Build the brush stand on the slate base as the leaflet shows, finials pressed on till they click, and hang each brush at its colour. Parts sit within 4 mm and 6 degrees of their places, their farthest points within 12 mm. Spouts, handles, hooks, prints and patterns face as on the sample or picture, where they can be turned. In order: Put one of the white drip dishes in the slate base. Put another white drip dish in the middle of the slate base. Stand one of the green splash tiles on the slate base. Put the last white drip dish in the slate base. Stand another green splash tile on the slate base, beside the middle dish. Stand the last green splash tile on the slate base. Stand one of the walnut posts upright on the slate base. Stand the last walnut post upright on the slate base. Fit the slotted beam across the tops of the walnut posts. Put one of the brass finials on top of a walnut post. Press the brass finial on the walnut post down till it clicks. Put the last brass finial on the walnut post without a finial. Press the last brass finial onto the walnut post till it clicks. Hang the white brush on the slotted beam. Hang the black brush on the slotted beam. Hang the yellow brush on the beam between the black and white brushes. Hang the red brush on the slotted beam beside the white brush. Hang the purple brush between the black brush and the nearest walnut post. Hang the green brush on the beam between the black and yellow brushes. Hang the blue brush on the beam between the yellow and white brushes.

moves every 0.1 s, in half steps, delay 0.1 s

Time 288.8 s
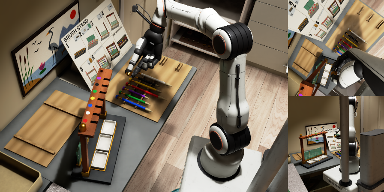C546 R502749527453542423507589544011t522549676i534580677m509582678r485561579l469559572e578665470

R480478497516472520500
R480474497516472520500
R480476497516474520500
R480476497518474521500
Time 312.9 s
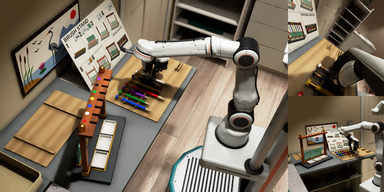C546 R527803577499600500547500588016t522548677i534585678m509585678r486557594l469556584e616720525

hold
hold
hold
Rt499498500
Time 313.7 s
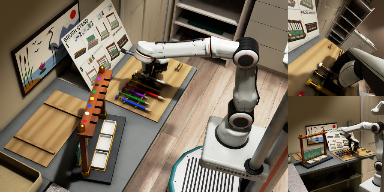C546 R527804577499600500547501588015t522548676i534585678m509585678r486557594l469556584e616720525

Rt500502500i500496500m500496500
Rt500499500
Ri500496500m500495500
Ri500495500m500495500
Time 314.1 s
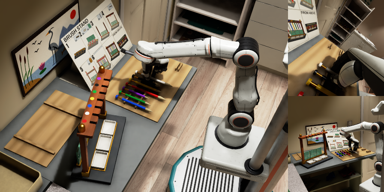C546 R527804577499600500547501588012t522549676i534582678m509582678r486557594l469556584e616720525

Rm500495500
Ri500495500m500501500
Rt501509498i499497499m499497498r500500499l501500499
Rt502521493i498492496m499491495r500500496l501500497
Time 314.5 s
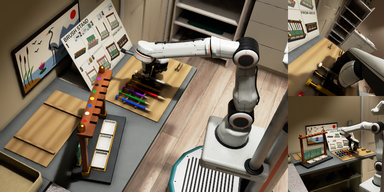C546 R527804577499600500547501588009t522548676i534578678m509579678r486557594l469556584e616720525

Rt503531488i497487494m499486493l501501496
Rt503529489i497486494r500500496l501501496
R502492500m499486493r500500496l501501497
R502478500i496485494r500500496l500501497
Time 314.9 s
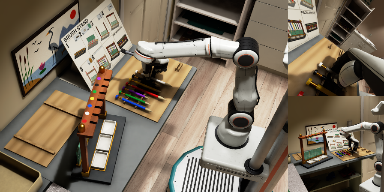C546 R527804577499600500547501588006t522551676i534578678m509579677r486557590l470557580e616720525

R501460496501500502500r500501496l500501497
R499440485503500505500r500501496l500501497
R496432464503500511500
R490444434509498521500r499501496l500501497
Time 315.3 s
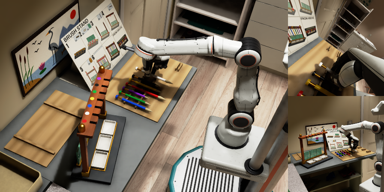C546 R527796576497600501547501588006t522551676i533578678m510578677r486558585l470558576e619719525

R484460407514498528500
R482468397515498532500
R482472399513498532500r500502498l500500499
R482472399513498532500
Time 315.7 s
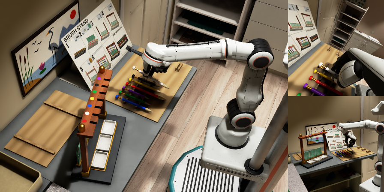C546 R523786558478597511546501589006t522551676i533578678m510578677r486559581l469559573e629718522

R480472398513496532500
R480474398512496534500
R480474398512498534500
R480474398512498534500
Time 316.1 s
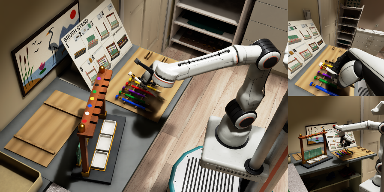C546 R517779536454587521544502590006t522551676i533578678m510578677r486560580l469559573e633718522

R479476400513496532500
R478476398513496532500
R477476400513496532500
R477476402512496534500
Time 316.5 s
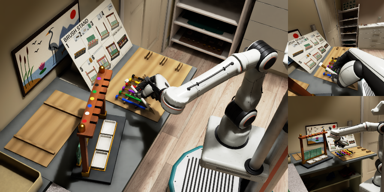C546 R511772514434570529542502591006t522551676i533578678m510578677r486560580l469559573e628718518

R475476399512496534500
R475476399514496534500
R475476399514496534500
R475478401514496534500
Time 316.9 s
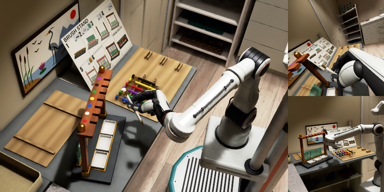C546 R505766492419548534540502592006t522551676i533578678m510578677r486560580l469559573e619720508

R475478401514496534500
R473478401514496534500
R471478400514496534500
R468478404516496535500
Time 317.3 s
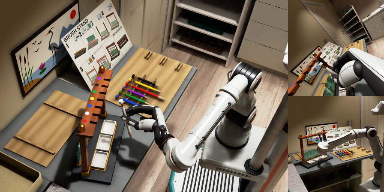C546 R499759470410523536538502592006t522551676i533578678m510578677r486560580l469559573e610726493

R458482418515496531500
R443490449509496521500
R437496480505498512500
R447498499
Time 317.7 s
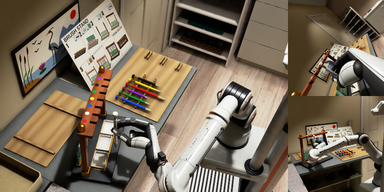C546 R489754453407501537537501593006t522551676i533578678m510578677r486560580l469559573e600737478

R466500504
hold
hold
hold
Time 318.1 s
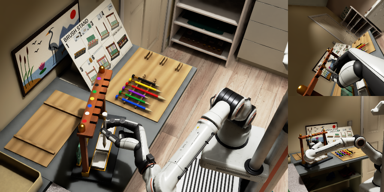C546 R482754452407499536536501593006t522551676i533578678m510578677r486560580l469559573e595741476

hold
hold
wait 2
R501498504
hold
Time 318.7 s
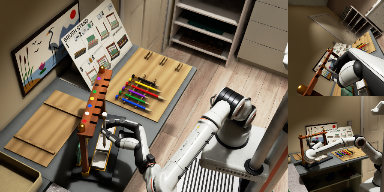C546 R481754453407499536536501593006t522551676i533578678m510578677r486560580l469559573e595741476

hold
hold
R495498503496498499500
R489498503495498497500
R480496505
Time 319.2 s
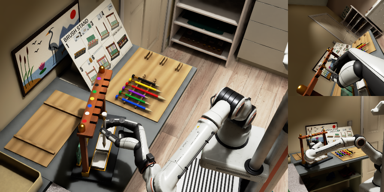C546 R481754453406500535535502594006t522551676i533578678m510578677r486560580l469559573e595741476

R474498506498500500500t502527490m498486493r499501499
R474498506
R478500505
R484500504
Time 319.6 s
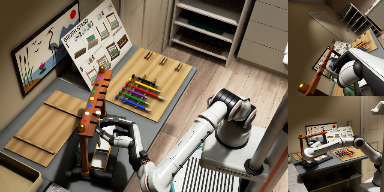C546 R475754454406501535535503593006t521551676i533578678m509578677r485561579l469559572e592743476

R491502504
R498502501
hold
hold
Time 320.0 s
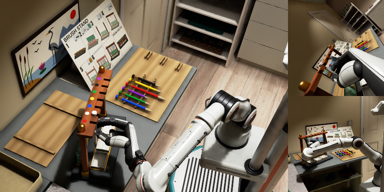C546 R473755454406501535535503594006t521551676i533578678m508578677r485561579l469559572e591745475

hold
hold
Rt501521493i498489496m500489495
R501500502t500507498i499496499m500496499
Rt500499500i500501500m500501500
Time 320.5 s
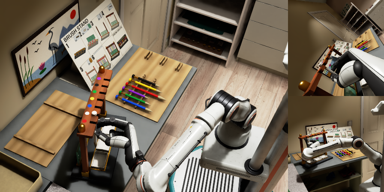C546 R473755454406501535535503594006t521551676i534578678m509578678r485561579l469559572e591745475

Rt500499500i500501500
Rt500499500i500502500m500502500
Rt500498500i500502500m500502500
Rt500496500i500506500m500506500r500499502l500499502
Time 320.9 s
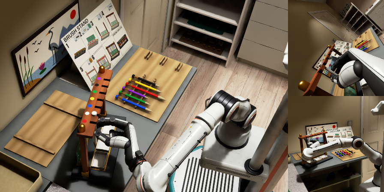C546 R473755454406501535535503594011t521549676i534581678m509581678r485561579l469559572e591745475

R506498501t500496500i500506500m500506500l500500504
R518498500t500498500r500497508l501497507
R533498502499500498500r500498506l501499504
R547502520496500491500l502497505
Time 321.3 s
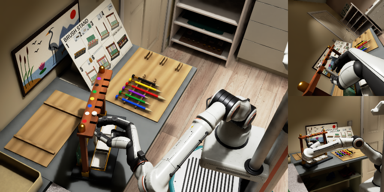C546 R475755454406501535535503594021t521545676i534587678m509587678r486558585l469557578e592744475

R553504546494502484500t500501501r500500503l501498504
R546510571490502475500r500500503l501498504
R538514590485502468500r500500503l501500503
R534516597484504465500r500500503
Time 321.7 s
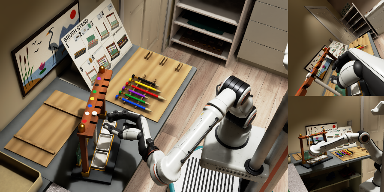C546 R485758465408517534535503593020t521546677i534587678m509587678r486558590l469555583e600734484

R533516599486504466500r500500503
R532516596486502466500l500500501
R533516599484504463500r500500502
R534516597484504463500
